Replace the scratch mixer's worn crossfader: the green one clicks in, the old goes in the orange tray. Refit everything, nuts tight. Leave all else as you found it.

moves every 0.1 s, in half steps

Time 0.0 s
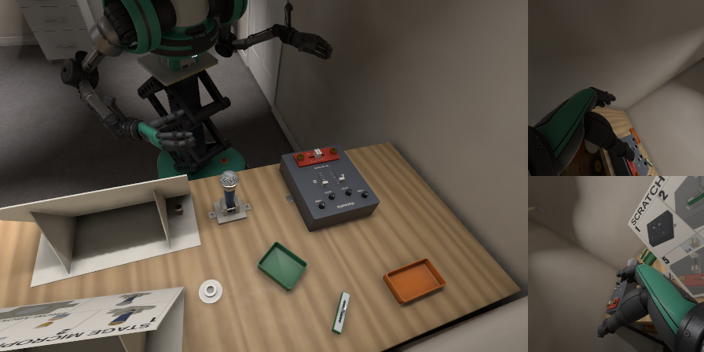C549 R453632411591484538538499407096t515488623i521606624m504606625r487607622l472604602e346641480 L558617514511500401401500489096t515512623i521394624m504394625r487393622l472396602e465656600

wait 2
Li501500500r500511501l500502501
Li502500500m501500500r500542494l502524507
Li502500500m502500500r502563467l506554496
Lr503551448l507561468
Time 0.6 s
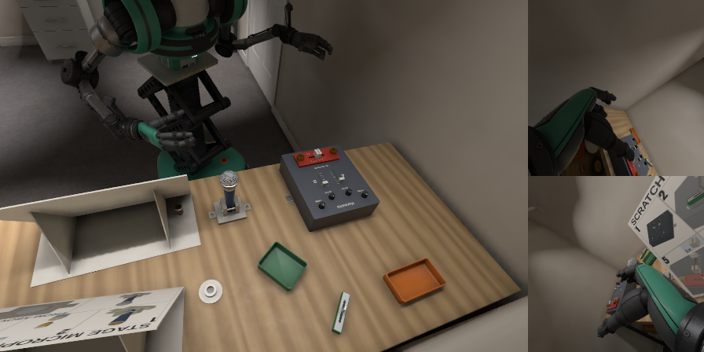C549 R453632411591484538538499407096t515488623i521606624m504606625r487607622l472604602e346641480 L558617514511500401401500489096t515512623i523395624m505394625r488437613l474423609e465656600

Ll505539455
Ll501510465
Ll500499484
Li501502501r500499495
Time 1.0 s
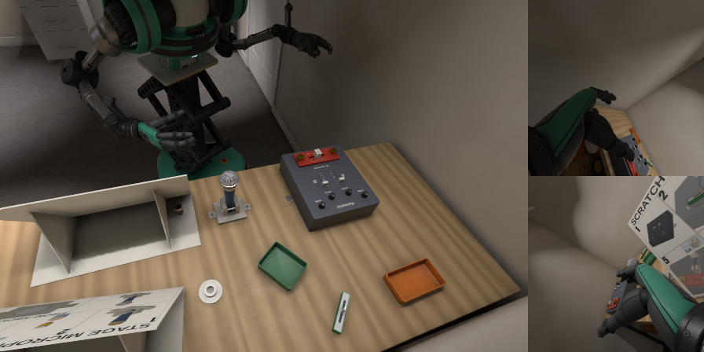C549 R453632411591484538538499407096t515488623i521606624m504606625r487607622l472604602e346641480 L558617514511500401401500489096t515512623i523394624m506394625r490461571l478461563e465656600

Lt500494501i500509501m500506500l501500497
Lt500489501i500514501m500512500
Lt500489501i500512500m500512500
Lt500488500i500510500m500512500
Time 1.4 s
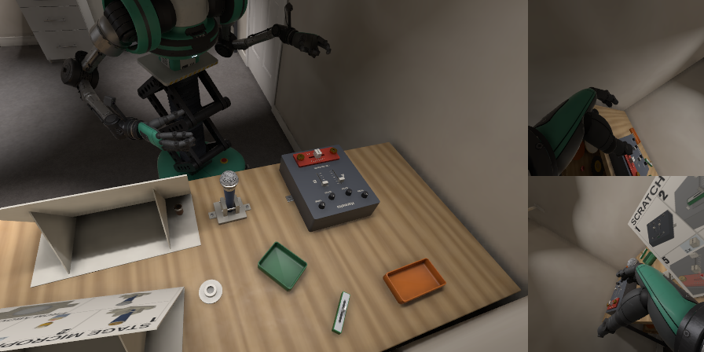C549 R453632411591484538538499407096t515488623i521606624m504606625r487607622l472604602e346641480 L558617514511500401401500489081t515502624i523408626m506404625r490460566l479461560e465656600

Lt500487500i500511500m500512500
Lt500488500i500511500m500512500
Lt500487500i500511500m500512500
Lt500489500i500511500m500512500
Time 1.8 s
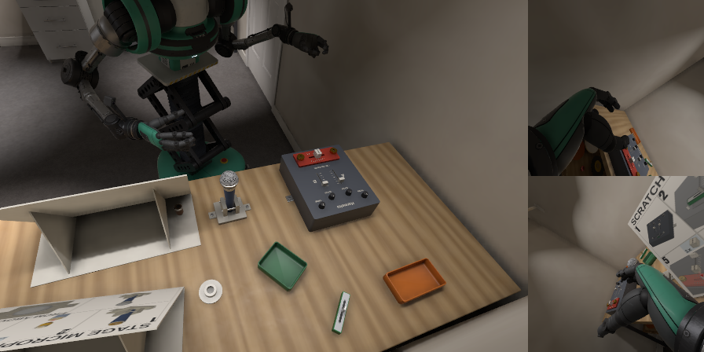C549 R453632411591484538538499407096t515488623i521606624m504606625r487607622l472604602e346641480 L558617514511500401401500489053t515488624i523421626m506419625r490460566l479461560e465656600

Lt500490500i500505500m500507500
Lt500498500i500505500m500505500
Lt500498500i500502500m501503500
Lm500501500
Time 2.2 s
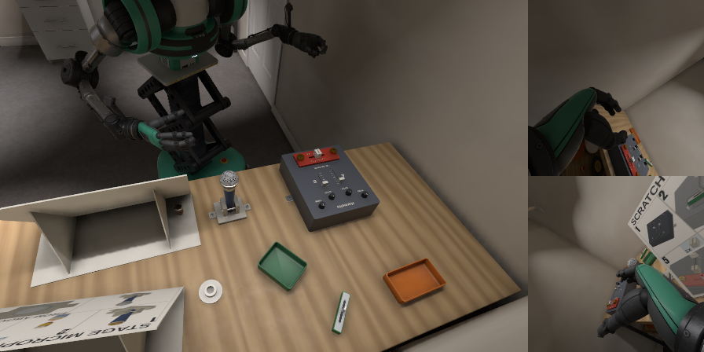C549 R453632411591484538538499407096t515488623i521606624m504606625r487607622l472604602e346641480 L558617514511500401401500489037t515480624i523429626m506428625r490460566l479461560e465656600

Lt501490499i500505499m500505499r500500498l500500498
Lt500499500i500501500m500501500r500500499l500500499
Lt500492499i500504499m500505499r500500499l500500499
Lt499503500i500498500m500499500r500500501l500500501
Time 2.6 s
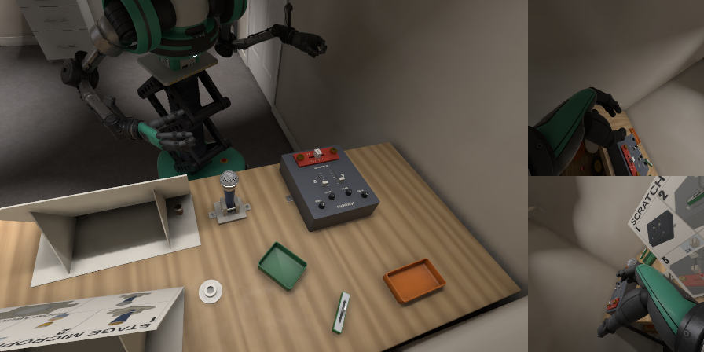C549 R453632411591484538538499407096t515488623i521606624m504606625r487607622l472604602e346641480 L558617514511500401401500489029t515475624i523432625m506431625r490460565l479461559e465656600

Li500498500
hold
hold
B503501497
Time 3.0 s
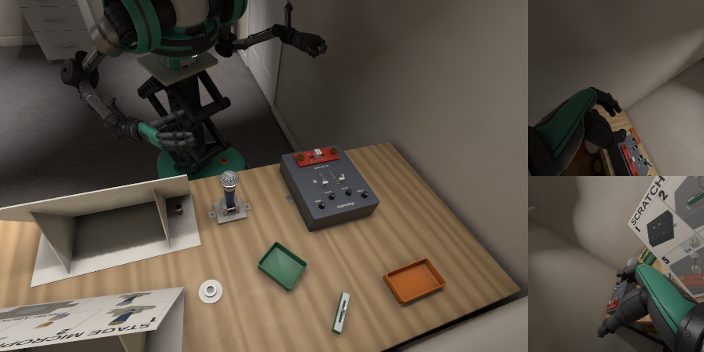C549 R453632411591484538538499407096t515488623i521606624m504606625r487607622l472604602e346641480 L558617514511500401401500489033t515477624i523430625m506430625r490460566l479461560e465656600

B509503488
B518507476
B527510465
B535512457
